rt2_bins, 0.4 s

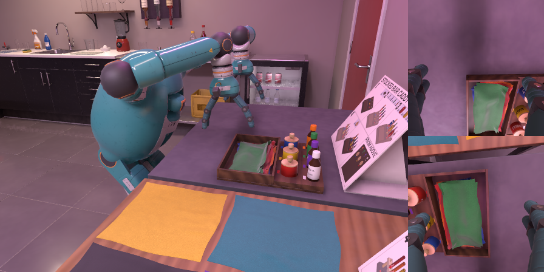R 458 -302 172, 10 0 -99, -99 1 -10, 126, tips 0 -75 145, 12 74 147, -12 74 146. L 445 17 177, 9 -1 -100, 100 0 9, 126, tips 0 75 145, 12 -74 146, -12 -75 146. Base. Camera 663 -1134 485, -30 87 -38, 95 31 -2

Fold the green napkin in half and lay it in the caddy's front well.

0 106 129 131 128 133 128 0 128 128 128 128 128 128 128 128 128 111 163 131 129 132 128 1 128 128 128 128 128 128 128 128 128 128 128 128
